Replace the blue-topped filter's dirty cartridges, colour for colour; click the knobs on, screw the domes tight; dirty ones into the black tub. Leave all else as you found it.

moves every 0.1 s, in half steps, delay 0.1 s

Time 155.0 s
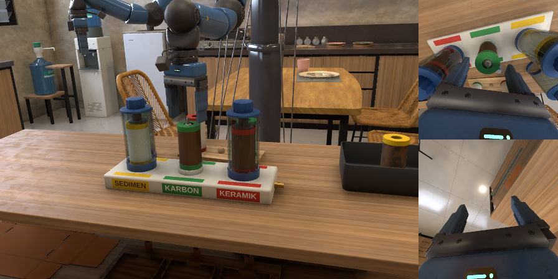C519 R377530623500600500538500407094e443496660 L485557462500600500421500562078e515499537

L502522500
L502542500
L500544500
L500534500
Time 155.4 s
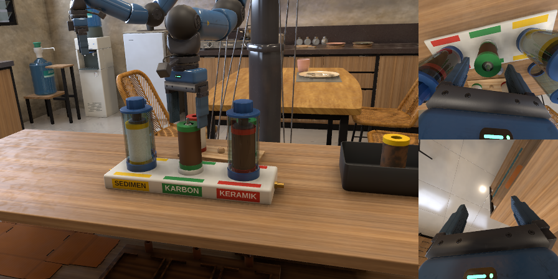C519 R377530623500600500538500407094e443496660 L486562462500600500421500562078e515498537

L500518500
hold
hold
hold
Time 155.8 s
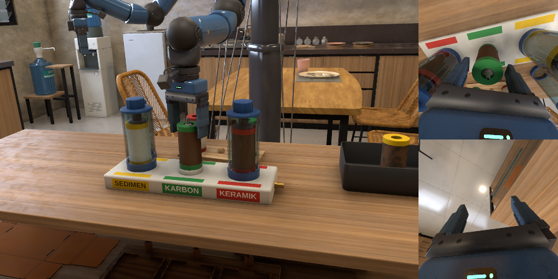C519 R377530623500600500538500407094e443496660 L486567462500600500421500562078e515498536

L500500500
L500500500500500500460
L500500500500500500460
L500500500500500500460
hold
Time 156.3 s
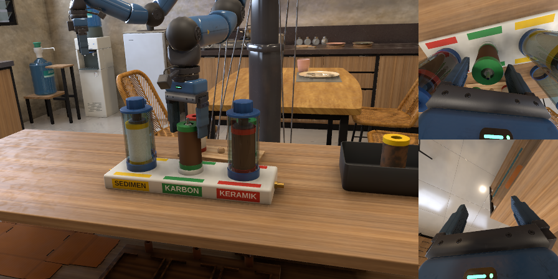C519 R377530623500600500538500407094e443496660 L486567462500600500421500562078e515498536

L502498500500500500460
L502498500500500500460
L500502502500500500490
L500500500500500500490
L500488500500500500490
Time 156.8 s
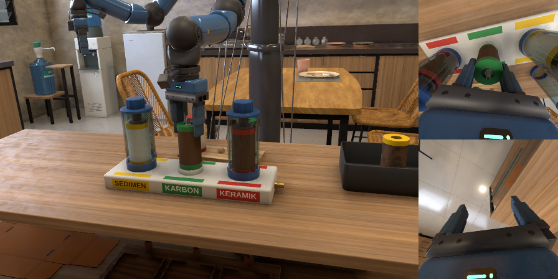C519 R377530623500600500538500407094e443496660 L486566462500600500421500562053e515498536

L500464500
L500436500
L500416502
L500408502
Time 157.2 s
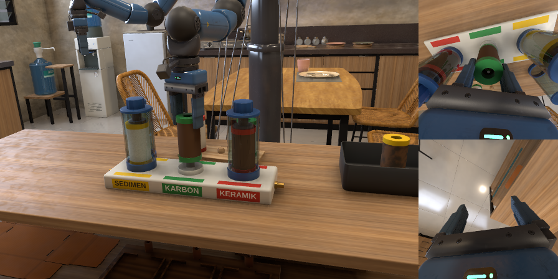C519 R377530623500600500538500407094e443496660 L486559462500600499421500562053e515499537

L500408502
L500414500
L502428500
L508444500498498502500
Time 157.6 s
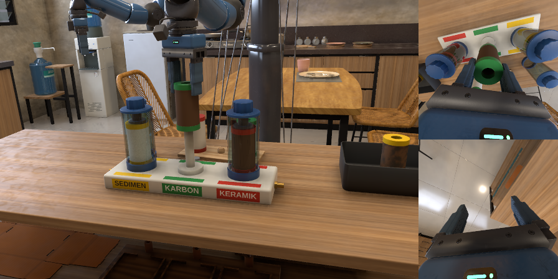C519 R377530623500600500538500407094e443496660 L486540462500600499421500562053e515497535

L519462504495494503500
L537484512491490506500
L561504526490484508500
L580518540492478510500
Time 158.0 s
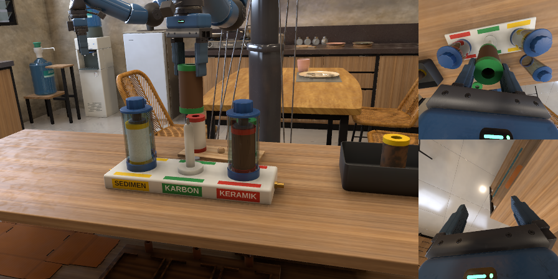C519 R377530623500600500538500407094e443496660 L490531463497600495419500558053e517499537

L590528548498476509500
L594534545503476505500
L598536536505476503500
L601534523506476501500
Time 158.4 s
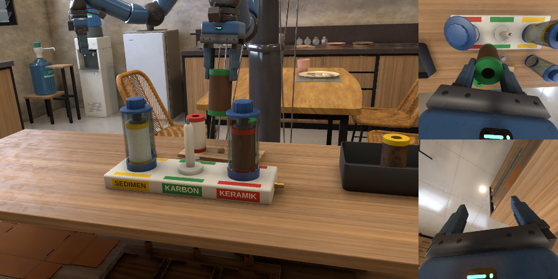C519 R377530623500600500538500407094e443496660 L509537473492599492410496543053e528509550

L605530512506478499500
L608526505506478499500
L609524501505476497500
L610524497503478497500
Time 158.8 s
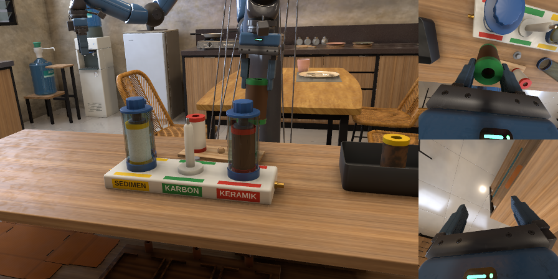C519 R377530623500600500538500407094e443496660 L532544476493600495404494527053e536511555

L611524494503478497500
L609522493503478495500
L609520493503478495500
L609522493503478495500
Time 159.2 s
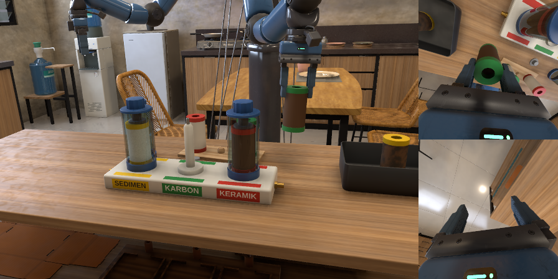C519 R377530623500600500538500407094e443496660 L556550475495600497401496509053e544510553

L610522490503478495500
L607520491503478497500
L605518492502478498500
L589516493501482496500
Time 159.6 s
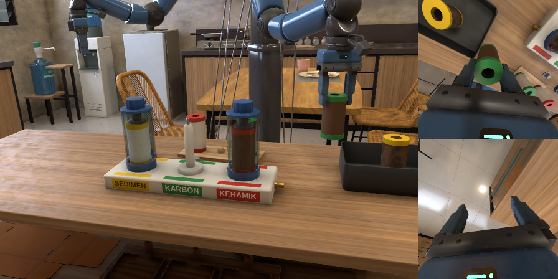C519 R377530623500600500538500407094e443496660 L580555473498600499400498492053e553506548

L564512494501486496500
L538506496
L514500499
hold
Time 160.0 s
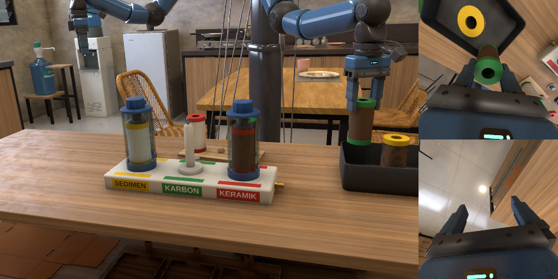C519 R377530623500600500538500407094e443496660 L595558472500600500402500482053e559502543

L498498500500498500500
hold
hold
L500520500
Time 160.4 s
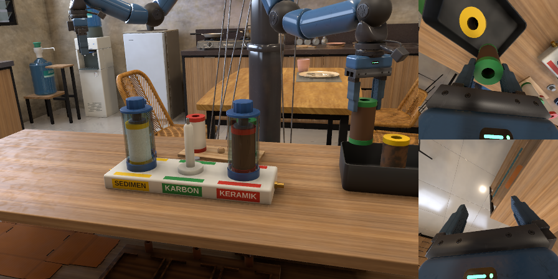C519 R377530623500600500538500407094e443496660 L596558472500600500402500481053e560502543

L502544500
L502562500
L500570500
L500562500
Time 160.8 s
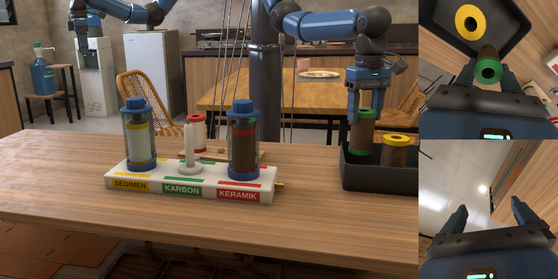C519 R377530623500600500538500407094e443496660 L596567472500600500402500481053e560502543

L500544500
L500528500
L500516500
L500506500
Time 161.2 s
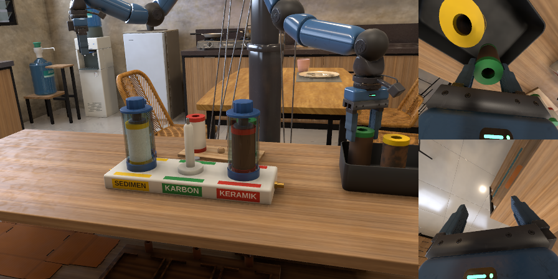C519 R377530623500600500538500407094e443496660 L596578472500600500402500481053e561500541

hold
hold
hold
L498504502500500500525
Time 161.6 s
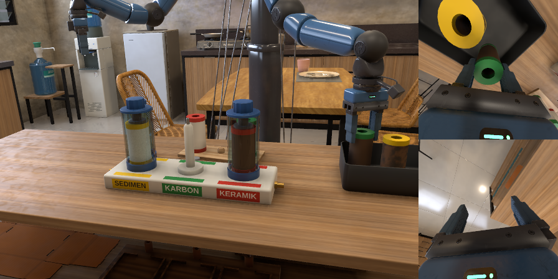C519 R377530623500600500538500407094e443496660 L596579472500600500402500481053e561500541

hold
hold
hold
hold
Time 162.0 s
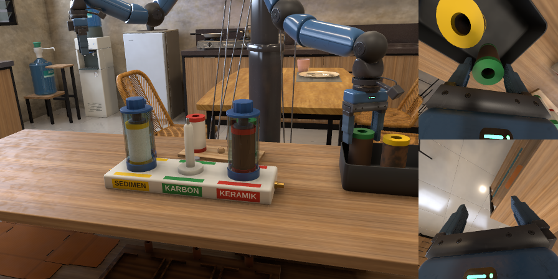C519 R377530623500600500538500407094e443496660 L596579472500600500402500481076e561500541

hold
L500486500
L500462500
L497446503500502500500
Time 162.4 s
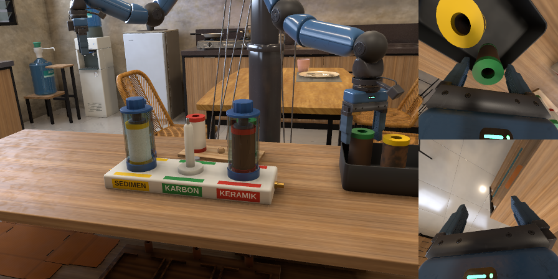C519 R377530623500600500538500407094e443496660 L596578472500600500402500481078e561501541

L489444506500504500500
L467454515500508500500
L438468528500514500500
L416480539502520502500
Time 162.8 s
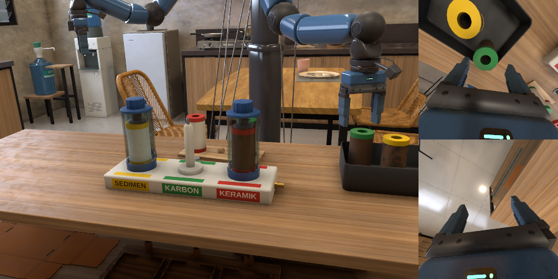C519 R377530623500600500538500407094e443496660 L592567473500600499401500484078e557504546

L405490543502524502500
L398496547500524502500
L396500547500524502500
L398502547500526500500
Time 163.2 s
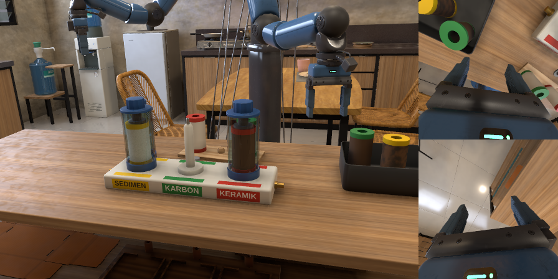C519 R377530623500600500538500407094e443496660 L572564482500600500400500501078e547512558

L400502546500526500500
L400502546502524502500
L398504547502524502500
L402506546500526502500
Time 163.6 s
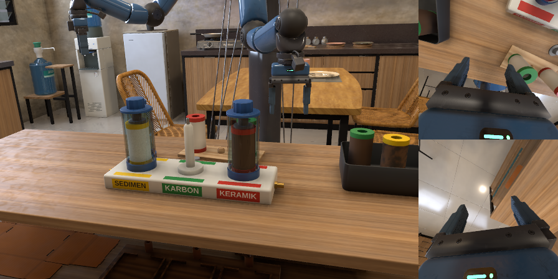C519 R377530623500600500538500407094e443496660 L550564493500600500402500520078e539516571

L405510543500524502500
L420514536500520500500
L444516526500514500500
L468512515500508502500
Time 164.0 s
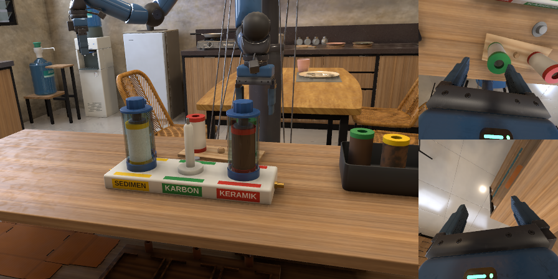C519 R377530623500600500538500407094e443496660 L530566502501600500407500537078e535518581

L487506505500504502500
hold
hold
hold
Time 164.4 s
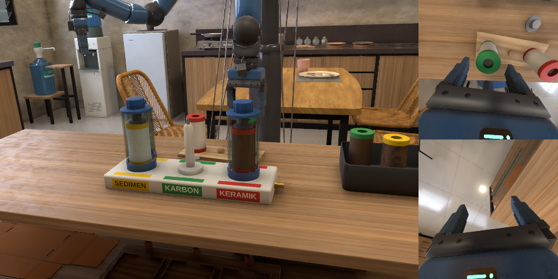C519 R377530623500600500538500407094e443496660 L525568504500600500409500541078e535518583

L500520500
L500542502
L500544502
L500536500
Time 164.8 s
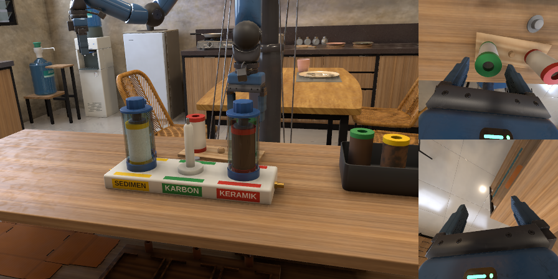C519 R377530623500600500538500407094e443496660 L525572504500600500409500541078e535518583

L500520500
hold
hold
hold
hold
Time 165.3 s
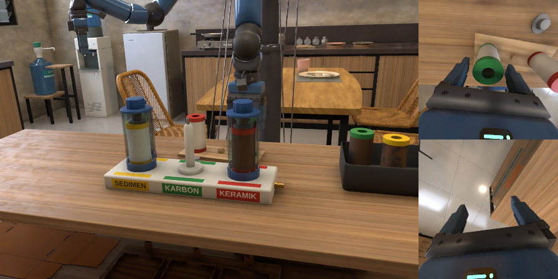C519 R377530623500600500538500407094e443496660 L525577504500600500409500541078e535518583

L500500500500500500460
L502500500500500500460
L502500500500500500460
L500500500500500500460
L500498500500500500460
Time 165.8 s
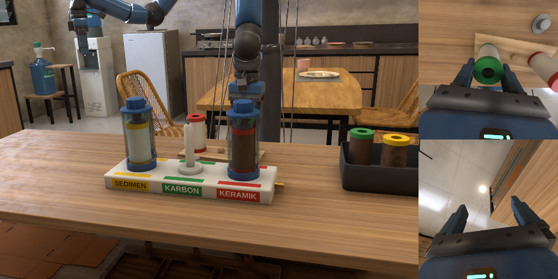C519 R377530623500600500538500407094e443496660 L525577504500600500409500541057e535518583

L500498500500500500490
L500486500500500500490
L500464500500500500490
L494444491498502500500
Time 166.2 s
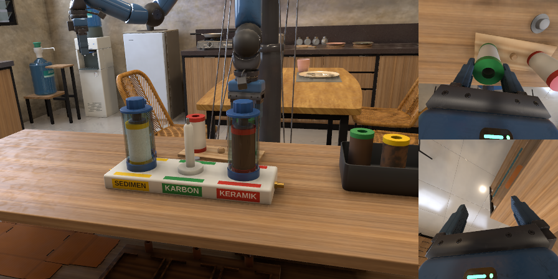C519 R377530623500600500538500407094e443496660 L525575504500600500409500541057e535518583

L483430479
L469424462496506501500
L455424444495508503500
L447428436495510503500
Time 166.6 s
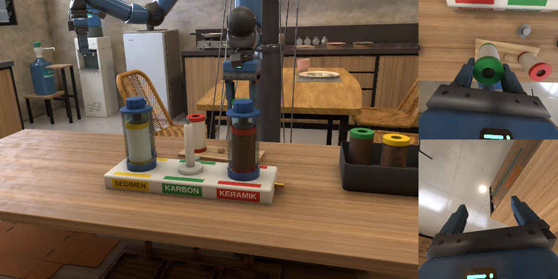C519 R377530623500600500538500407094e443496660 L521560498499600498410501544057e534518578

L444432432494510501500
L444432430492510502500
L444432430493512504500
L442434431493512504500
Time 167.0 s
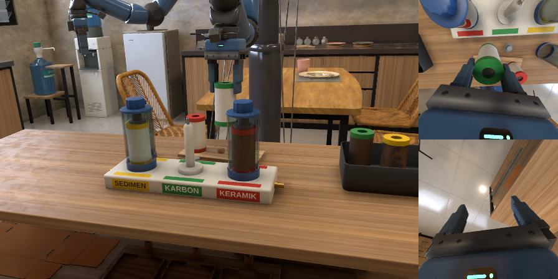C519 R377530623500600500538500407094e443496660 L508545483498600493414501550057e529514562

L440438431494510501500
L437448434500510498500
L432464441505512497500
L437482454509512496500
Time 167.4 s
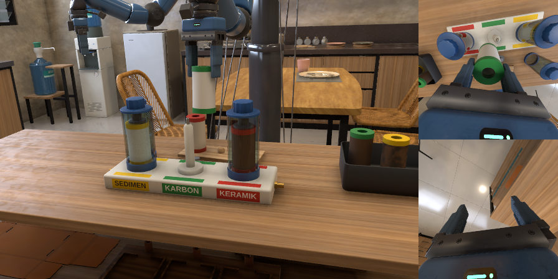C519 R377530623500600500538500407094e443496660 L494533468497600492418502558057e521505545

L453498473511508495500
L475504487509504496500
hold
L500498502
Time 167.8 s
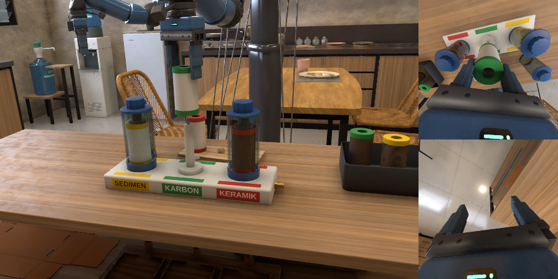C519 R376530623500600500538500407094e443496660 L485533462500600500422500562057e514496534

hold
hold
L500524500
L500552500
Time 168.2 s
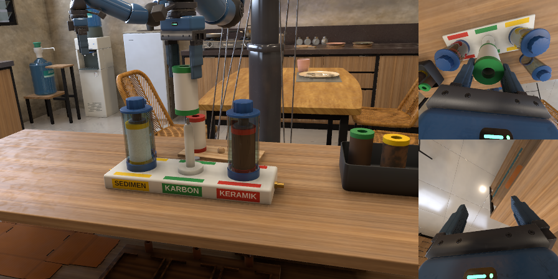C519 R377530623500600500538500407094e443496660 L486533462500600499422500562057e514496534

L502574500
L502584500
L502588502
L500586502
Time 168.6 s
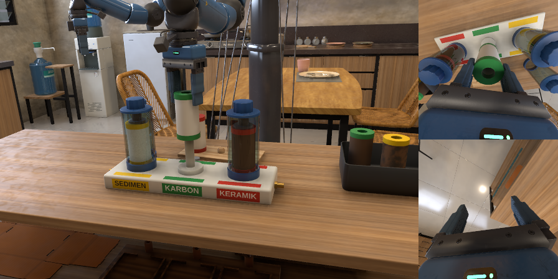C519 R377530623500600500538500407094e443496660 L486550462500600500422500562057e515498536

L500572502
L500556500
L500538500
L500522500
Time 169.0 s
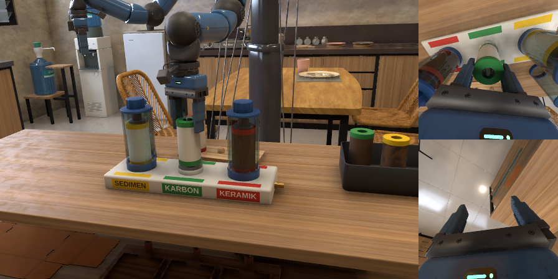C519 R377530623500600500538500407094e443496660 L486565462500600500422500562057e515498537

hold
L500502502
hold
hold
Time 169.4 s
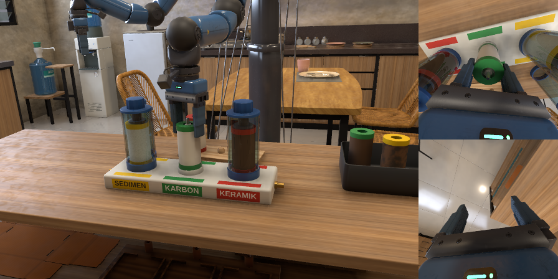C519 R377530623500600500538500407094e443496660 L486567462500600499421500562057e515498536

L500502500502500500521
hold
hold
hold
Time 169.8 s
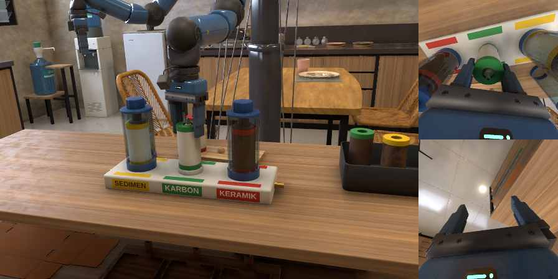C519 R377530623500600500538500407094e443496660 L486567462500600500421500562064e515498536

hold
hold
L500486502
L500462502
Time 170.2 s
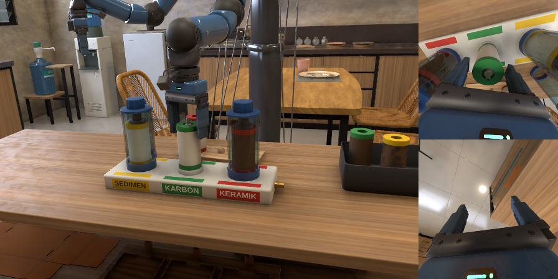C519 R377530623500600500538500407094e443496660 L486567462500600500421500562078e515498536

L503452503
L508456508
L519474520
L528500537
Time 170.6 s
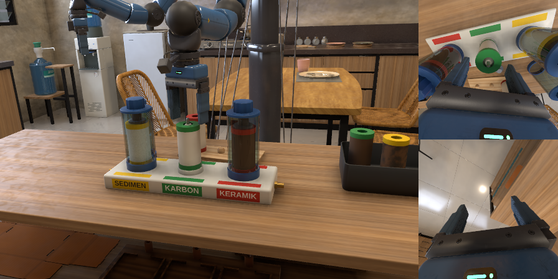C519 R377530623500600500538500407094e443496660 L487558464500600500422500562078e516499538

L528532553500502498500
L516558562500504498500
L502576567500506500500
L494584567500508500500
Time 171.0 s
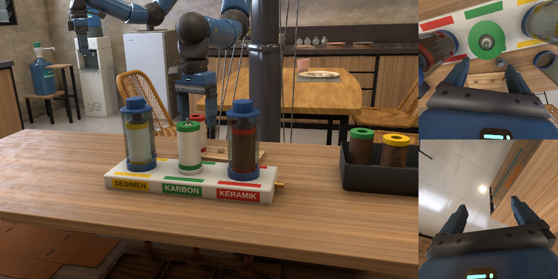C519 R377530623500600500538500407094e443496660 L491566476501600500423501563078e520507548

L488588568500508500500
L487584564500506502500
L489570554500506502500
L492552541
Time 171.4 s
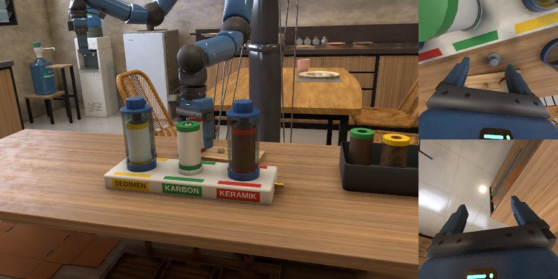C519 R377530623500600500538500407094e443496660 L489585490500600500426500568078e522512560

L495530524500502500500
L498512509
hold
hold
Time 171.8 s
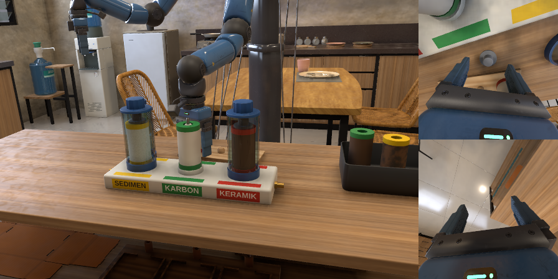C519 R377530623500600500538500407094e443496660 L488591494500600500427500569078e523514564

hold
hold
hold
L502498500
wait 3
L500516500500500500472
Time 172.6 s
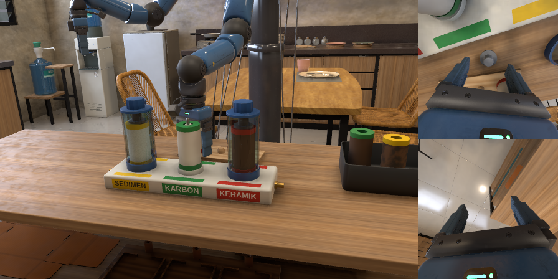C519 R377530623500600500538500407094e443496660 L488591494500600500427500569078e523514564

L500534500
L498538500
L498530500
L500516500
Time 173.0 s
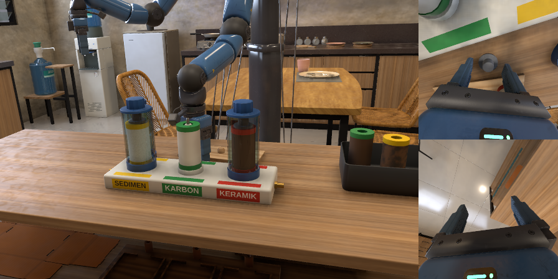C519 R377530623500600500538500407094e443496660 L488597494500600500427500569057e522513562

hold
hold
hold
hold
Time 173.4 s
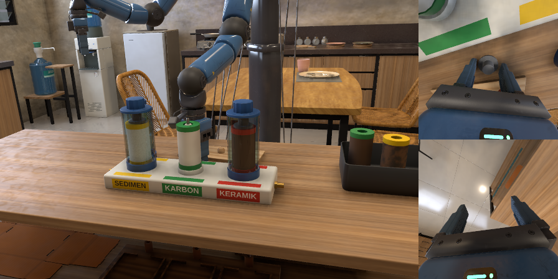C519 R377530623500600500538500407094e443496660 L488599494500600500427500569050e522513561

hold
L500500500500500500460
L500500500500500500460
L500498500500500500460
L500498500500500502460
L500500500500500502471
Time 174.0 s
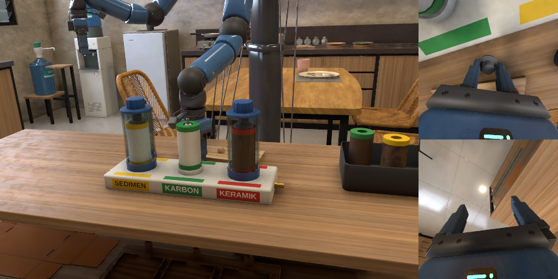C519 R377530623500600500538500407094e443496660 L488599494500600500427500569029e522513561

L502500500500500500500
L500488500
L500464500
L499438494
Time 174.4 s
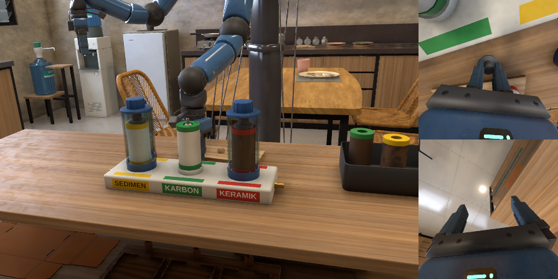C519 R377530623500600500538500407094e443496660 L488598494500600500427500569022e522513561

L498418482
L498406472500498500500
L496400464500496500500
L495400458500496500500
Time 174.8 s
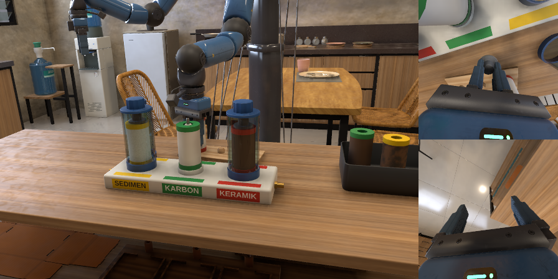C519 R377530623500600500538500407094e443496660 L488581491500600499427500568022e523513562

L497404456502496500500
L497410449502494500500
L497416437500494500500
L495436431500496500500
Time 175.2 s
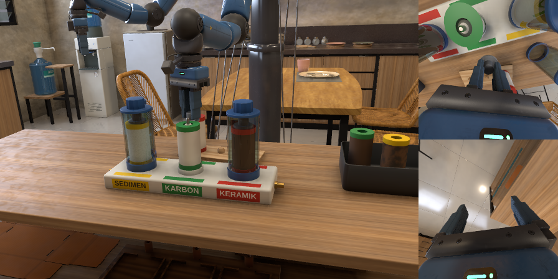C519 R377530623500600500538500407094e443496660 L487560480499600500424500565022e520509553

L497462429500496498500
L499488437500496498500
L498510453500496500500
L499516476
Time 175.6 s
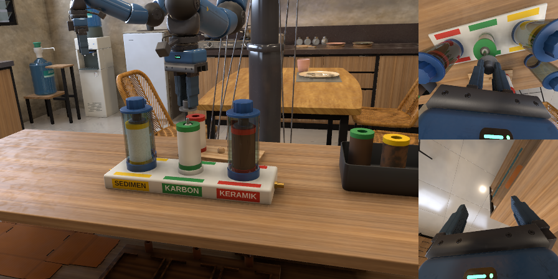C519 R377530623500600500538500407094e443496660 L486550466500600500422500563022e516500539

L500506492
hold
L500498502
hold
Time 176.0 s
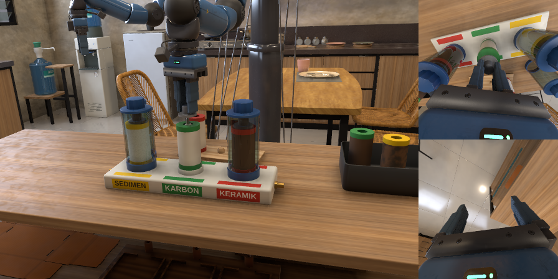C519 R377530623500600500538500407094e443496660 L486552462500600500422500562022e515498536

hold
hold
L500502500
hold
